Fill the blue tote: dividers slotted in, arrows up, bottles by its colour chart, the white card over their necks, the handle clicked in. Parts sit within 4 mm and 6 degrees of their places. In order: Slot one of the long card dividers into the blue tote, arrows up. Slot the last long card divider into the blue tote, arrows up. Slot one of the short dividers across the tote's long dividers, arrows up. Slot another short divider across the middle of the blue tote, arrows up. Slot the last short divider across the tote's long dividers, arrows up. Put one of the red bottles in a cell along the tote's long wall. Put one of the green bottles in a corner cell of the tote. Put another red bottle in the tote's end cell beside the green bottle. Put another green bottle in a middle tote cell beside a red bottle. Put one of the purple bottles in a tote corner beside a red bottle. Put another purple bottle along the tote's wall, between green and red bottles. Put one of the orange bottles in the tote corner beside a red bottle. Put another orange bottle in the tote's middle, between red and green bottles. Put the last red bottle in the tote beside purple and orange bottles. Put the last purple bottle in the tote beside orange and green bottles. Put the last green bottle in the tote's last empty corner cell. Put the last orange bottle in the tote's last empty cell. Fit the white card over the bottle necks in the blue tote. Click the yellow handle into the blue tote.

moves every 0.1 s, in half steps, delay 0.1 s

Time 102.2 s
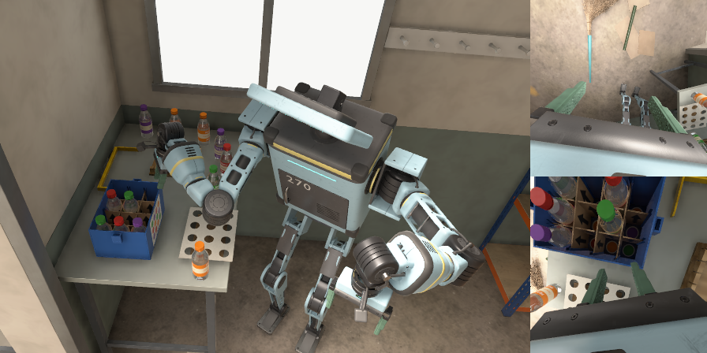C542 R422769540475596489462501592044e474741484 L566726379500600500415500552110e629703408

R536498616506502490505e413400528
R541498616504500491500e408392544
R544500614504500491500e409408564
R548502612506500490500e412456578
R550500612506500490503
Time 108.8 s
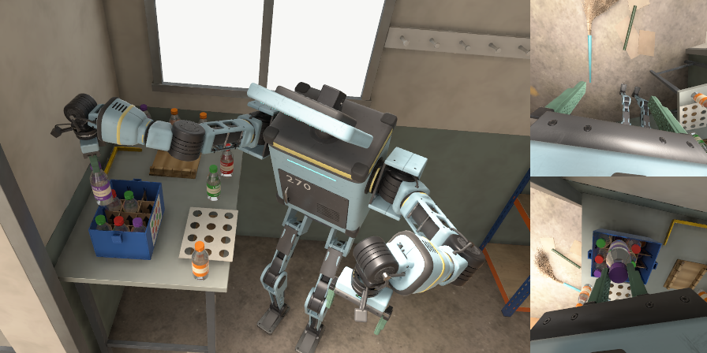C542 R379731508499600499462501593030e455692498 L566725379500600500415500552110e629703408

R500522500
R500544500
R500558500
R500562500
R502560499
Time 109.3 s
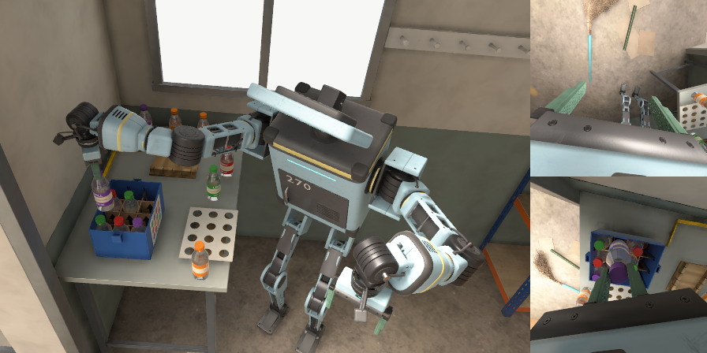C542 R379742508499600499462501593030e456699495 L566726379500600500415500552110e629703408

R503550501
R501538502
R500536500
R500544500
R500556500
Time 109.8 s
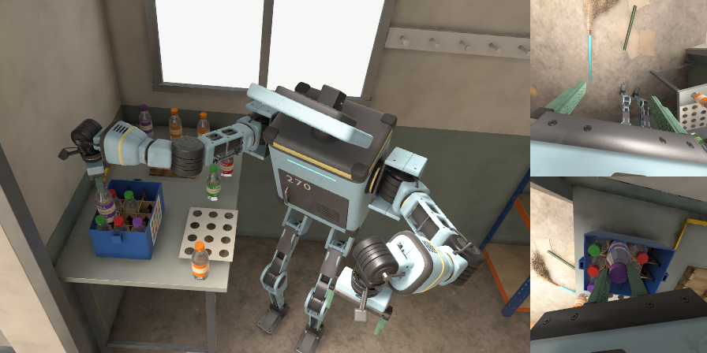C542 R379755508499600499462501593030e456706493 L566725379500600500415500552110e629703408

R500566500
R500570500
R502564499
R503550501
R503534501
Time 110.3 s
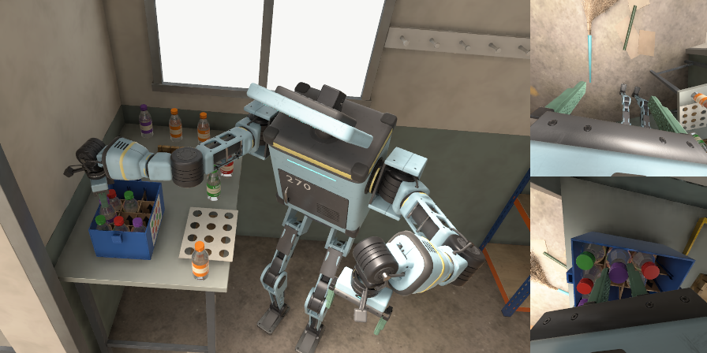C542 R379772508499600499462501593030e456714493 L566726379500600500415500552110e629703408

R500518500
R500506500
hold
R500500500
R500500500
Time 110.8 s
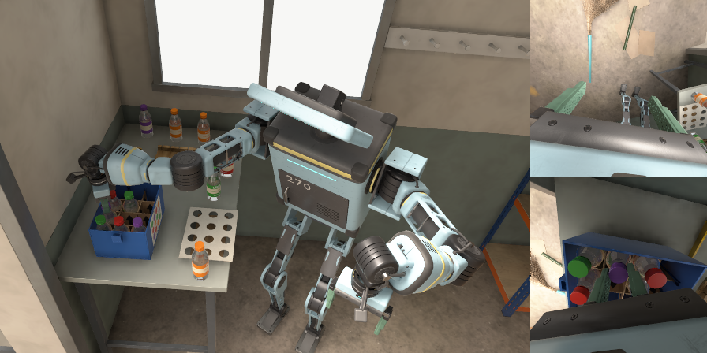C542 R379777508499600499462501593030e456717492 L566725379500600500415500552110e629703408

R500502500500500500514
hold
hold
hold
R500496500
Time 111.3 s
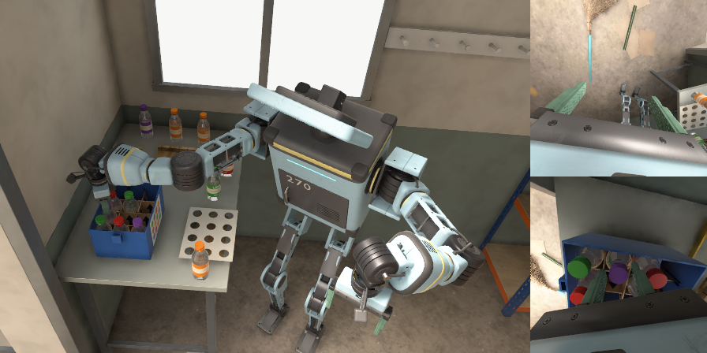C542 R379777508499600499462501593044e456717492 L566726379500600500415500552110e629703408

R501474502
R505452511
R520452544e509462495
R536470580501500497503
R547486602502500495500
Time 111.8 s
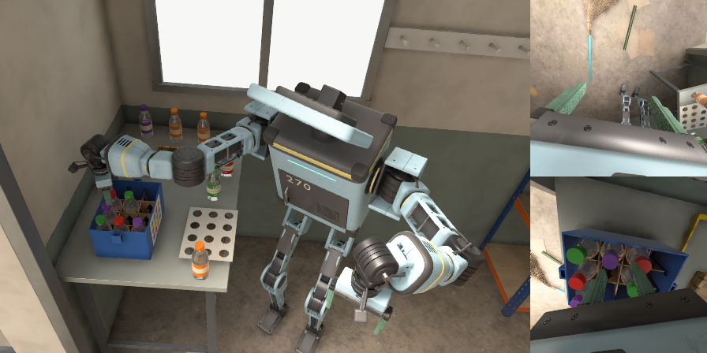C542 R384768517500600499462501593044e457710492 L566726379500600500415500552110e629703408

R548496608502500495500
R549500610502500495500
R550500612
R550500612503500496500
R550500612504500494503
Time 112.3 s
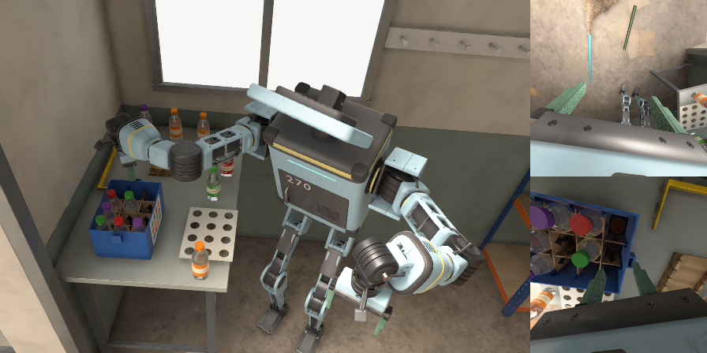C542 R397768548503600500462501593047e453709495 L566726379500600500415500552110e629703408

R550500612504500494500
R549500610503500496500e463494541
R549500610503500496500e460490549
R552500611502500495500
R550500612502500495500
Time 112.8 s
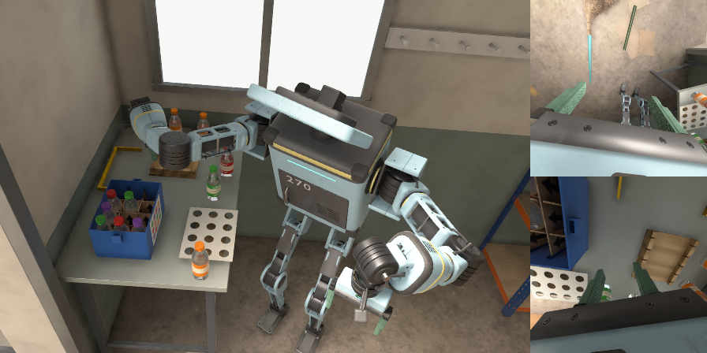C542 R410768575507600502462501593050e445707505 L566725379500600500415500552110e629703408

R550500612502500495503
R549500610503500496500
R548500608503500496500
R549500610504500496500
R550500612504500496503
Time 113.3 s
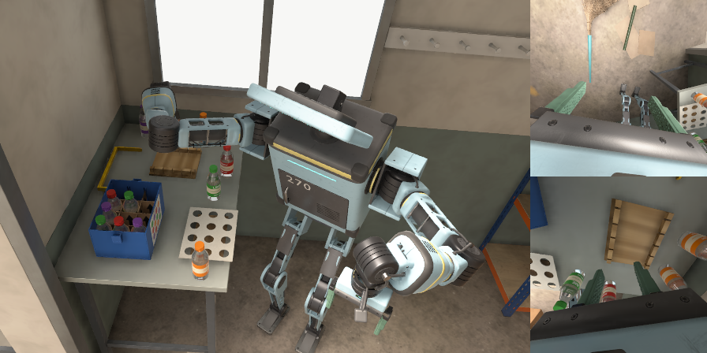C542 R425769609512599504462501593053e431708530 L566726379500600500415500552110e629703408

R552498611503500496500
R548498608503500496500
R550500612502500495500
R549500610
R549500605503500496500
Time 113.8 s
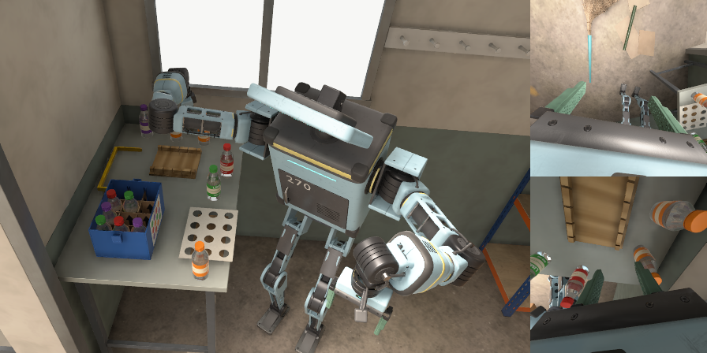C542 R440769640516599505462501592056e427710559 L566726379500600500415500552110e629703408

R546500600503500496503
R534500577503500496500
R523500554
R511498526
R504500507
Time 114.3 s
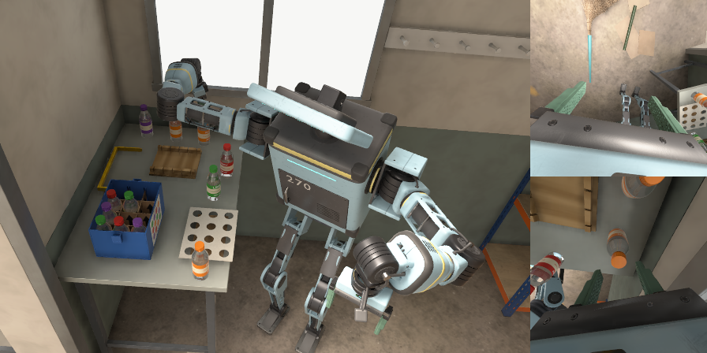C542 R448769658519598506462501593059e429712576 L566725379500600500415500552110e629703408

hold
hold
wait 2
R499520498500500500492
R499542498
R500548500500500500492
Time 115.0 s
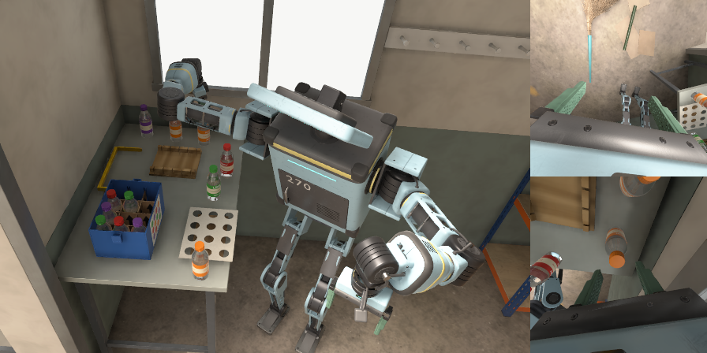C542 R448772658519598507462501593051e430713577 L566726379500600500415500552110e629703408

R500542500500500500493
R500526500
R500508500500500500492
hold
R500500500500500500492
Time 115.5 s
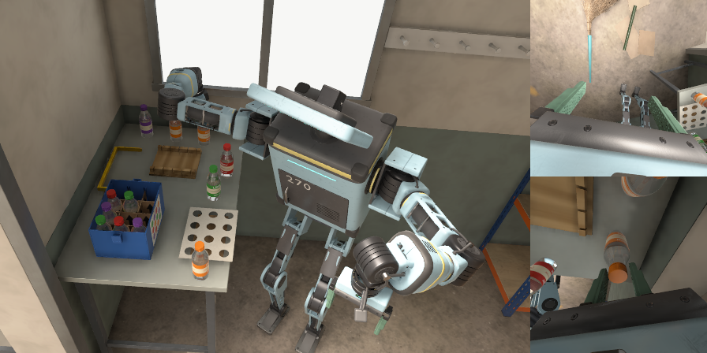C542 R448780658519598507462501593036e430713578 L566725379500600500415500552110e629703408

hold
R500500500500500500492
hold
R500496500
R500474500
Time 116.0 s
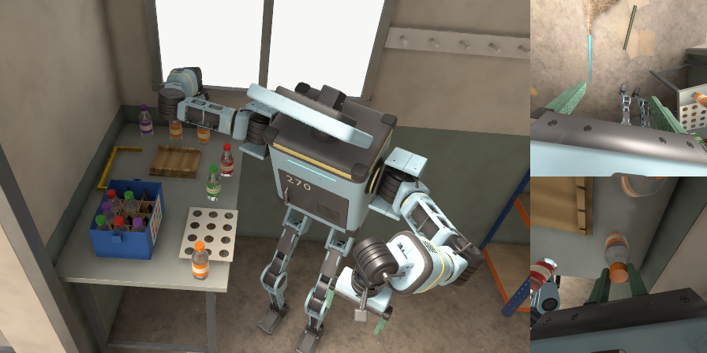C542 R448780658519598507462501593030e430713578 L566726379500600500415500552110e629703408

R498446496
R490420480
R478408462
R463424436
R452448414
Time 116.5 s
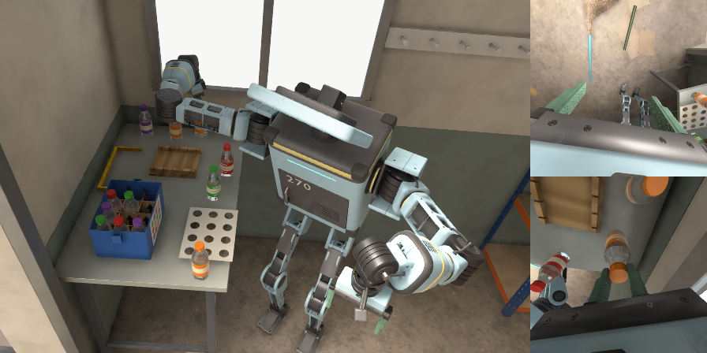C542 R444760650518598506462501593030e428711569 L566725379500600500415500552110e629703408

R447464404
R444472398
R445476400500500500500
R445474400
R445474400
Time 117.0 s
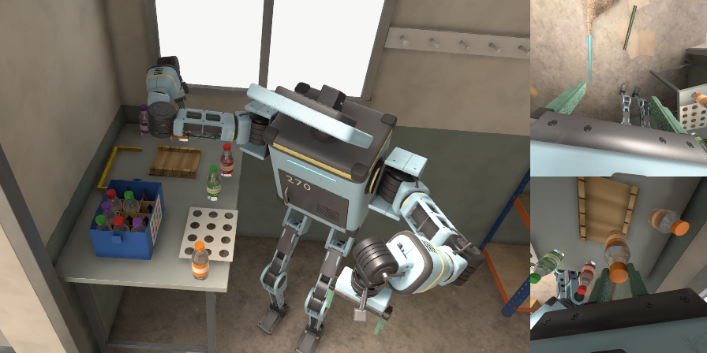C542 R428752623519598507462500592030e428709542 L566725379500600500415500552110e629703408

R443476401
R443474401
R446474402e527478430
R445474400e532462435
R445474400e534458443
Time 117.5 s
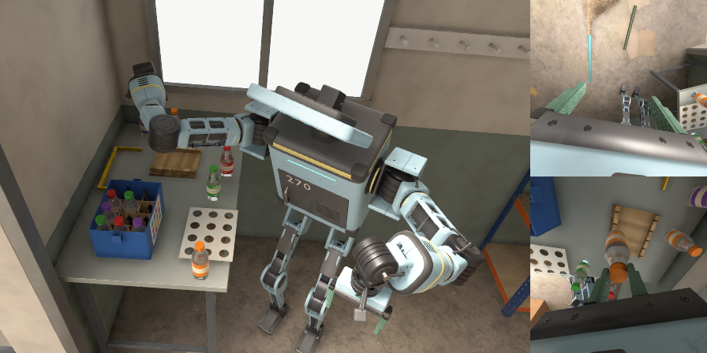C542 R414746598519598507462501592030e433707525 L566725379500600500415500552110e629703408

R444474403e532464452
R443474401500500500500e532458461
R443476401e529460469
R443474401e527462478
R445474400e521470485
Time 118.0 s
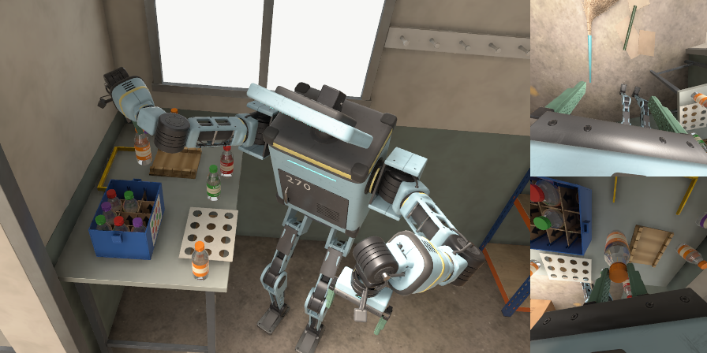C542 R396738567519598507462500592030e443695511 L566726379500600500415500552110e629703408

R445474400e511478495
R448476405e506474504
R450478411e500482509
R460480430e495494512
R472488454e491502513
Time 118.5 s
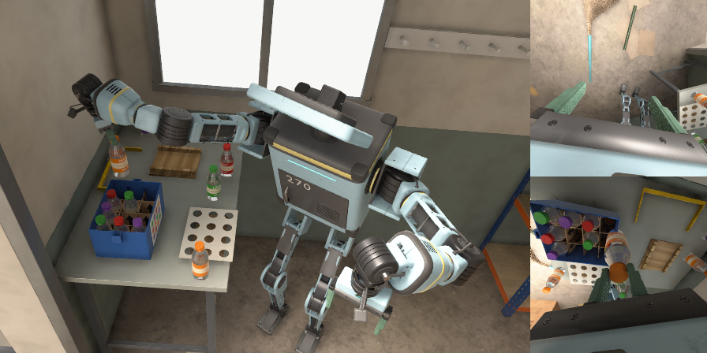C542 R383732542519598507462501592030e445690512 L566725379500600500415500552110e629703408

R486494476e496498509
hold
hold
hold
R500522500
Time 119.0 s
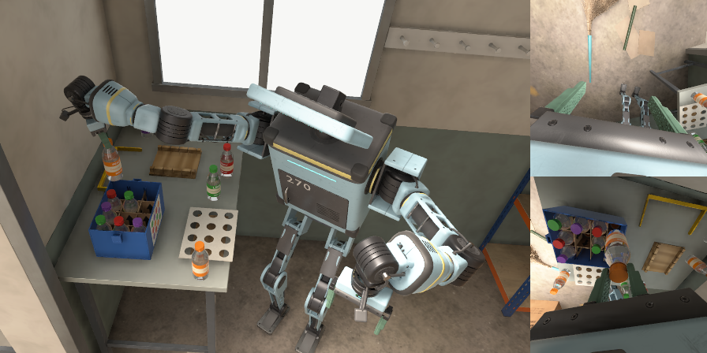C542 R381731539518598507462501592030e444690513 L566725379500600500415500552110e629703408

R498546501
R498560501
R500564500
R502560499
R500550500
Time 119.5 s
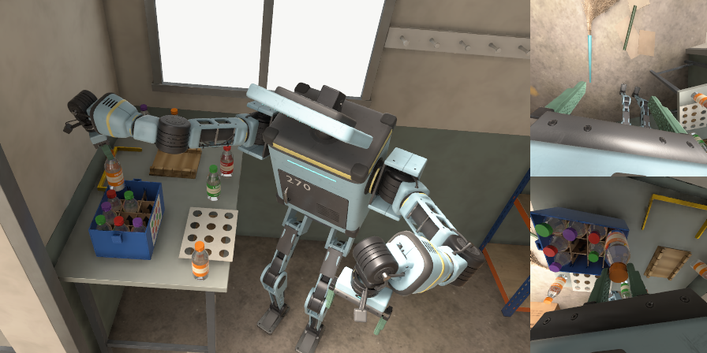C542 R381747539518598507462501592030e444698509 L566726379500600500415500552110e629703408

R500538500
R500534500
R502544499
R502556499
R500566500
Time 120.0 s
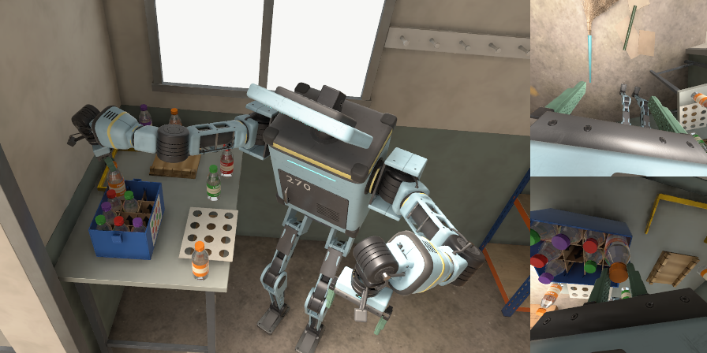C542 R381760539518598507462501593030e443705507 L566725379500600500415500552110e629703408

R500570500
R501564502e496528500
R501550502
R500532500
R500520500
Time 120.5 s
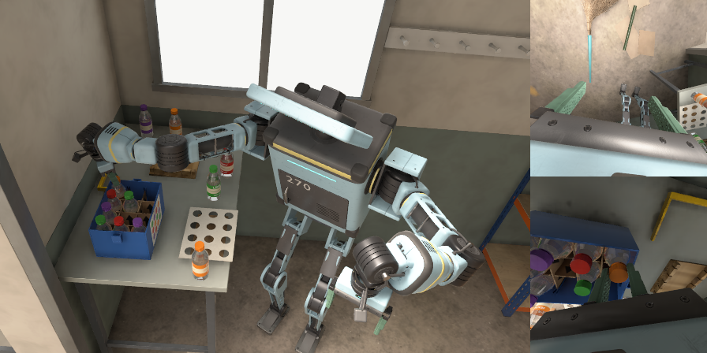C542 R380776539518598507462501593030e442713507 L566725379500600500415500552110e629703408

R502508499
hold
hold
hold
R500500500500500500514
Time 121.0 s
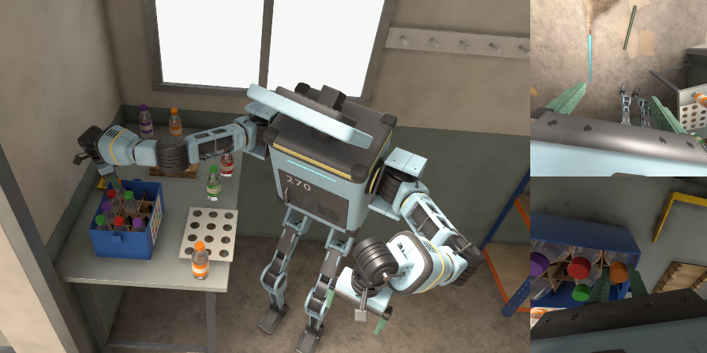C542 R381777539518598507462501593030e442713507 L566726379500600500415500552110e629703408

hold
hold
hold
R500496500
R502474504
R505452513
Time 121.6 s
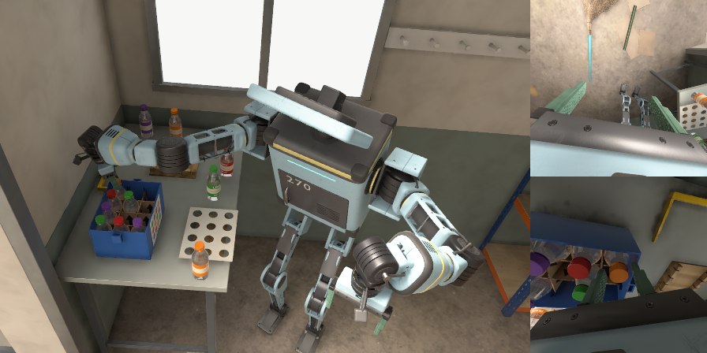C542 R380777539518598507462501593044e442713507 L566726379500600500415500552110e629703408

R515460551500494500500
R525480593500490500503
R530492617499488498500
R531496619499488498500e481486534
R532498621500488500500e475486544
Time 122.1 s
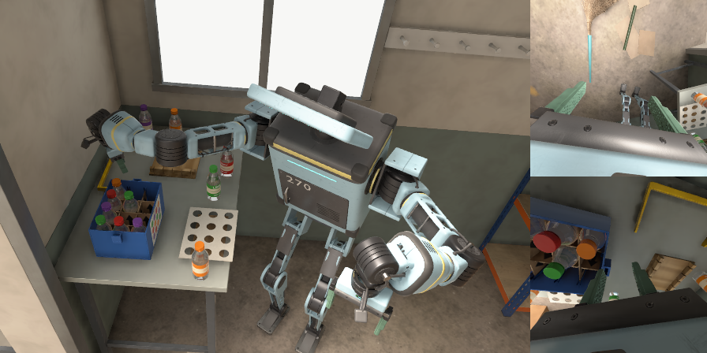C542 R386769560518598508455501589047e439707513 L566726379500600500415500552110e629703408

R534498620500488500503
R533498618502488499500
R531498619503488501500
R531500619500488500500
R532498621500488500503
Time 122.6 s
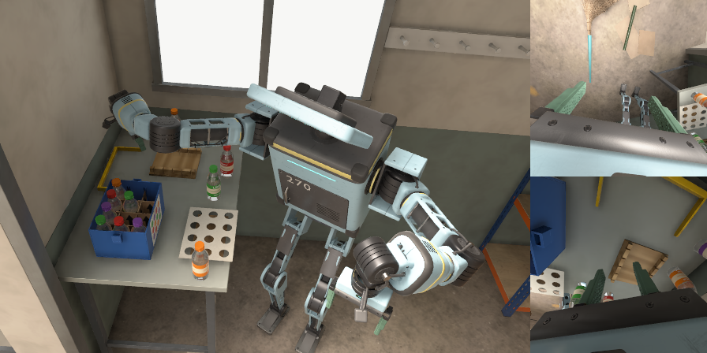C542 R395769593516598510445501584050e432706528 L566726379500600500415500552110e629703408

R532498621500488500500
R532498616500488500500
R531498619503488501500
R531498619503488501503e492496589
R533498618500488500500
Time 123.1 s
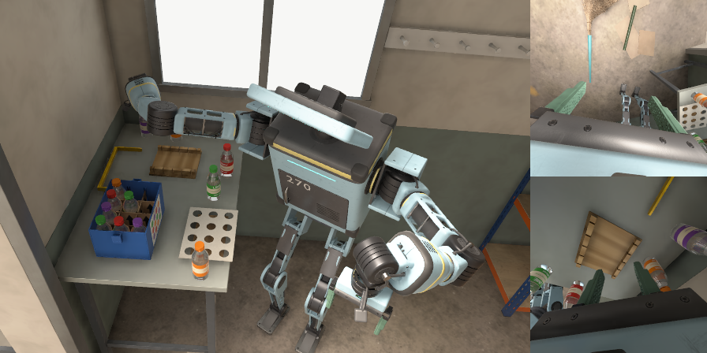C542 R405769626515598512436500577056e428705552 L566726379500600500415500552110e629703408

R534500620500488500500
R532500616501488502500
R527498607501488502500
R523498585500492500500
R515500557502494499503
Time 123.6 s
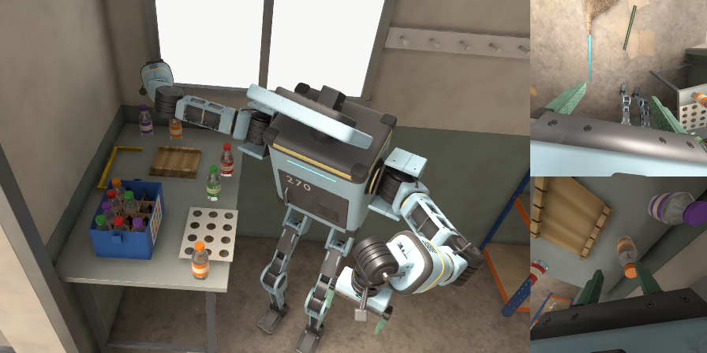C542 R413769658514598513428501569056e430709578 L566725379500600500415500552110e629703408

R508500529
hold
hold
hold
hold
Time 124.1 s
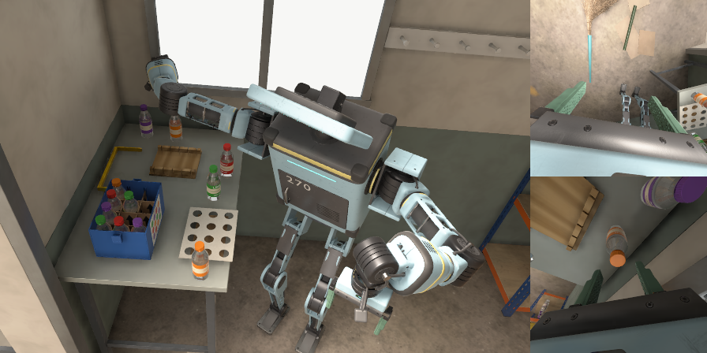C542 R415769663514598514426500568059e431710581 L566726379500600500415500552110e629703408

hold
R498520501500500500492
R500540500
R500548500500500500493
R499542498
R500526500
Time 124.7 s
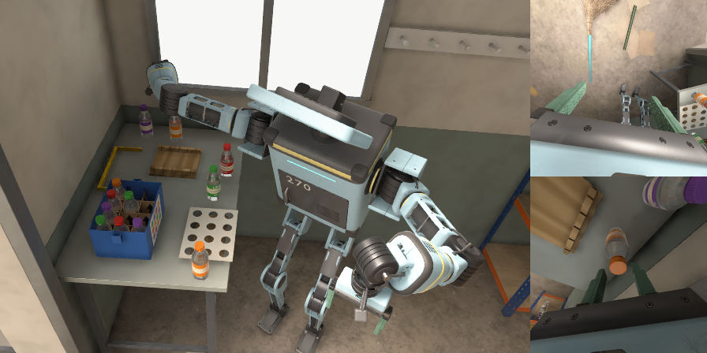C542 R415777663514598514426500568044e431711582 L566725379500600500415500552110e629703408

R500508500500500500492
R500500500
R500500500500500500492
hold
R500500500500500500492
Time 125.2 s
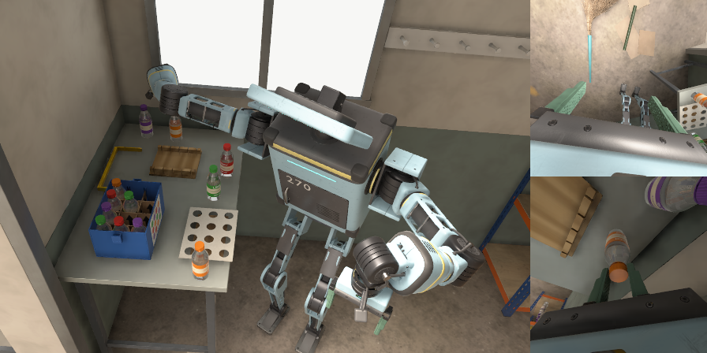C542 R415779663514598514426500568030e431711582 L566726379500600500415500552110e629703408

hold
R500496500
R500472500
R500440496
R499414476500502500500
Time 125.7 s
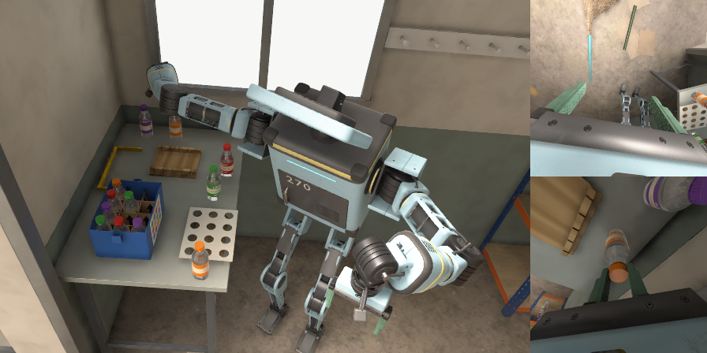C542 R415773663514598514427501568030e431710581 L566725379500600500415500552110e629703408

R493402452501504502500
R489418420500508500500
R487446395500510500500
R487464381502512499500
R486472379499512498500
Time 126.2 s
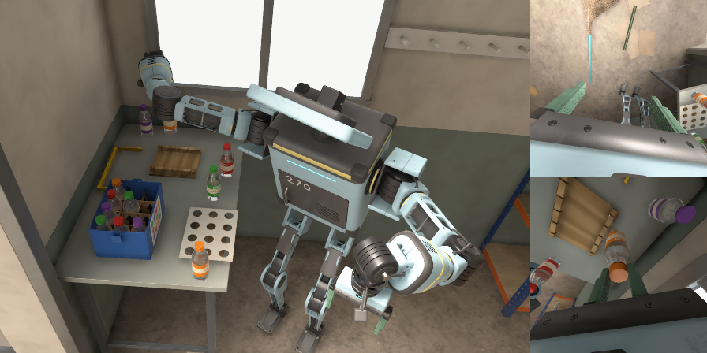C542 R412755640514598513432500573030e428703558 L566725379500600500415500552110e629703408

R486474379499512498500
R488474378500512500500
R486474375500512500500
R484474376499512498500
R486474379499512498500
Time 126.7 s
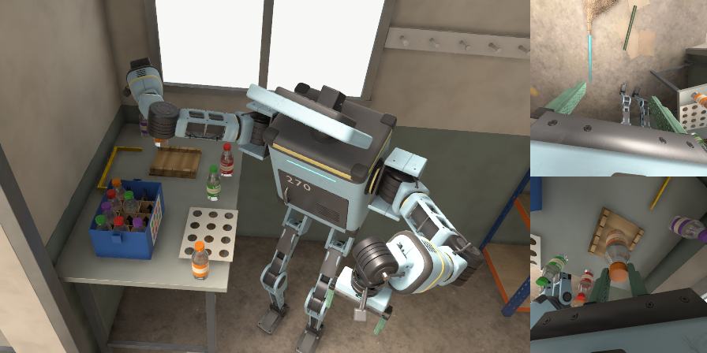C542 R408747606516598511440500580030e432701530 L566726379500600500415500552110e629703408

R487474381499512498500
R486474379500512500500e539494422
R485474378500512500500e542494427
R485474378500512500500e549478433
R485474378499512498500e550466443
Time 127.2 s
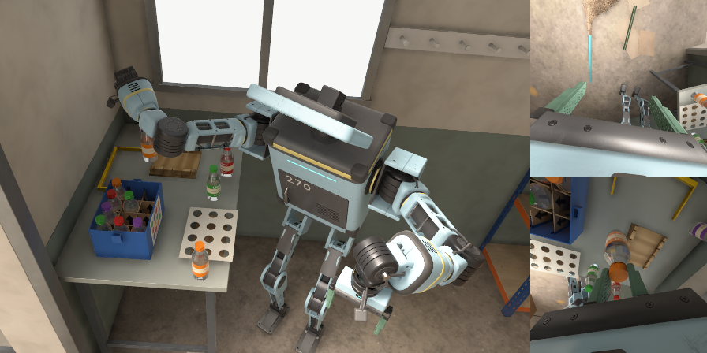C542 R404741576517598510449500586030e441701512 L566725379500600500415500552110e629703408

R486472379500512500500e553458451
R487472381500512500500e552456460
R486472379500512500500e545460470
R483472378500512500500e542462477
R484474380500512500500e534468483
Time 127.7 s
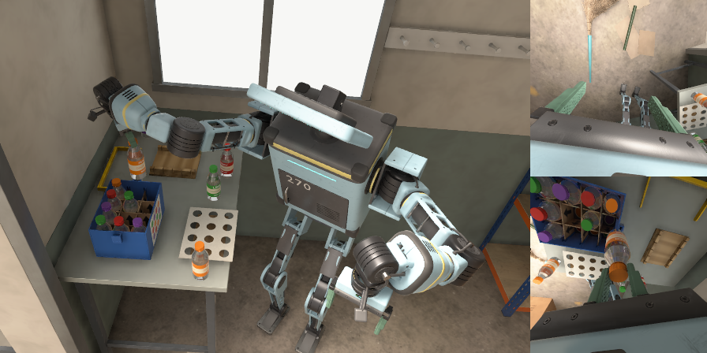C542 R399732539519598508460500592030e457689498 L566725379500600500415500552110e629703408

R486474379498512501500e527472491 Le503498501
R485474382498512501500e521482494
R486482393500510500500e506502495
R492500426500508500500e500506496
R495524460e500516491
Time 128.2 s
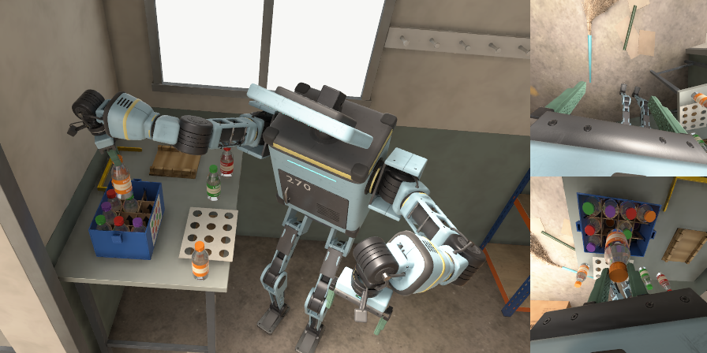C542 R396728510519598506469501595030e461686496 L566725379500600500415500552110e629702408

R497522486498502501500
hold
hold
hold
R500522500
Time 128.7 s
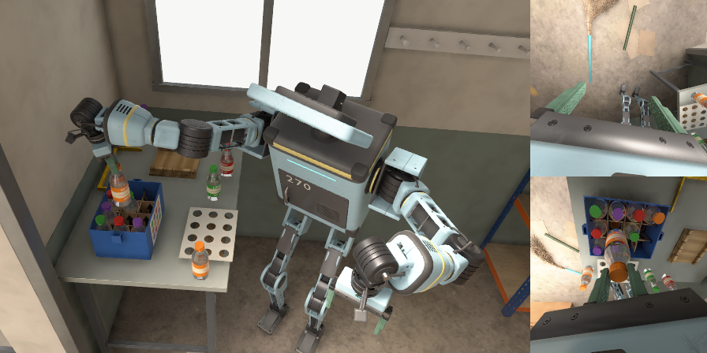C542 R395731508519598505470501595030e461688495 L566725379500600500415500552110e629702408

R499546498
R499560498
R500562500
R501558502
R501548502
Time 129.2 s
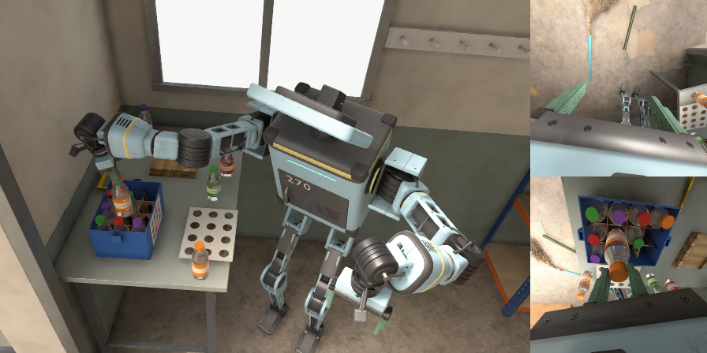C542 R395745508519598505470501595030e461694492 L566726379500600500415500552110e629702408

R500538500
R500536500e498514496
R502544499e498514496
R502556499
R500566500
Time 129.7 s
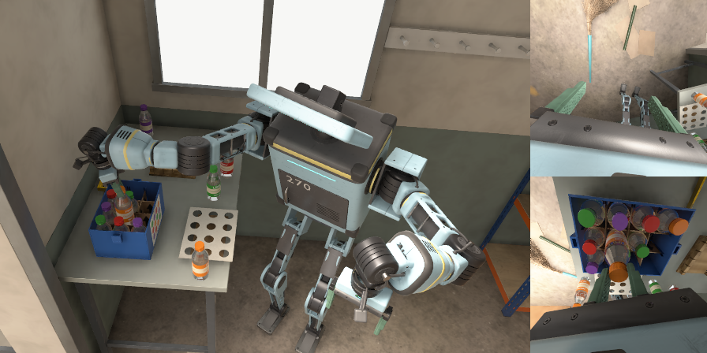C542 R395758507519598505470501595030e461700490 L566725379500600500415500552110e629703408

R500572500
R500562500
R500550500
R501534502
R500520500
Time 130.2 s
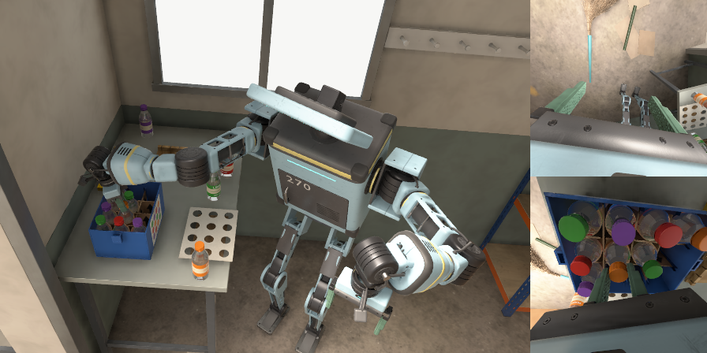C542 R395776507519598505470501595030e460710489 L566726379500600500415500552110e629702408

R500506500
hold
hold
R500500500500500500514
hold
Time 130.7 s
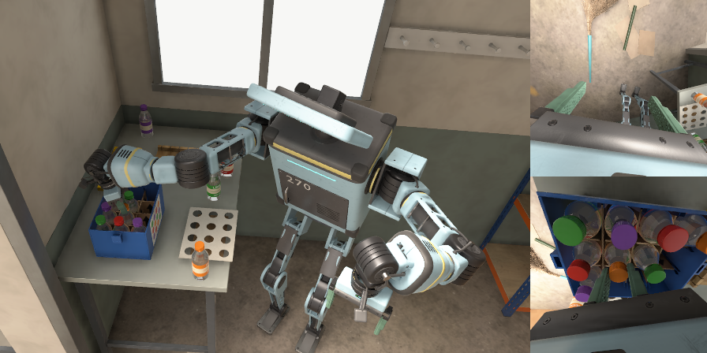C542 R395777507519598505470501595031e460711489 L566725379500600500415500552110e629702408

hold
hold
R503484501
R503458501
R515440517499502498500
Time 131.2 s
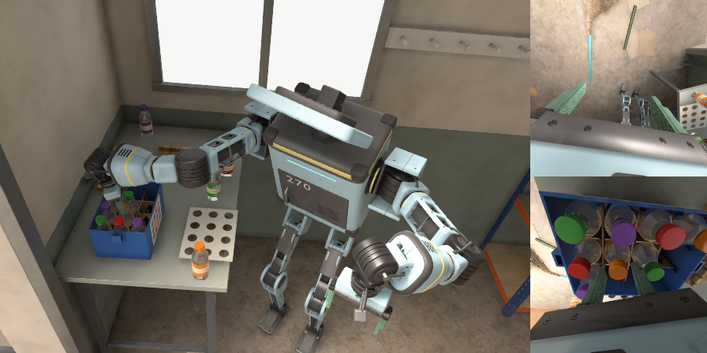C542 R395772507519598505470501595044e460709489 L566726379500600500415500552110e629702408

R541442546501506497500
R563458571501510497503e528460488
R575482585500512496500e524470490
R581500594501512493504e515482495
R584504594501512493500
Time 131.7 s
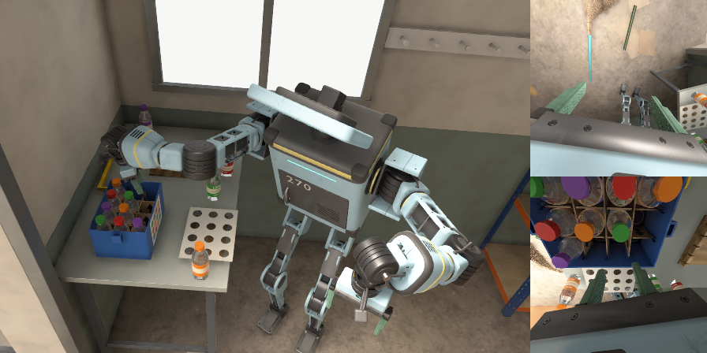C542 R410764524522598503478502597049e466701487 L566726379500600500415500552110e629703408

R582504595502512495500
R585506596502512495500
R585506596502512495500e480492517
R582504595502512495500e471490523
R582504595503512492504e462492531
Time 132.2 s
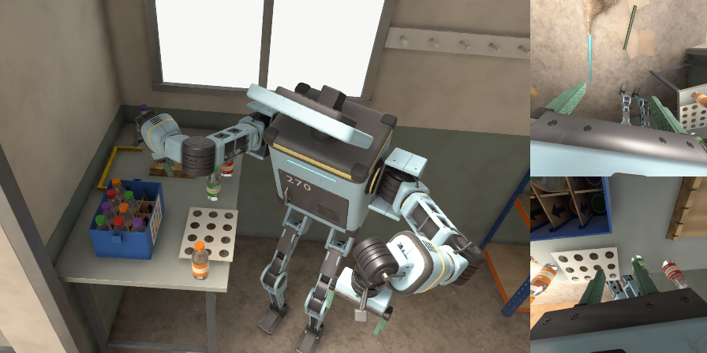C542 R435765552527596500490503600049e463698490 L566725379500600500415500552110e629702408

R582506595503512492500
R582506595502512495506
R585504596502514495500e437496561
R585504596502512495507e432496577
R585504596502512495500e429500590
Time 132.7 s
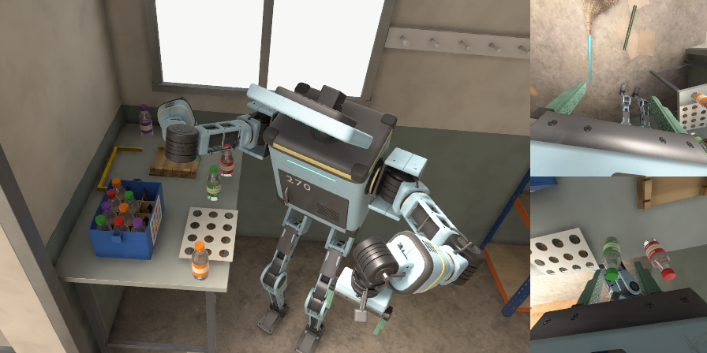C542 R458767578532595497502502600056e447696505 L566726379500600500415500552110e629703408

R581504594502512495500e431504602
R577504591502512495500e437506615
R569504579502510495500e450512608
R552502559502506495500e468510583
R532502537503504496503
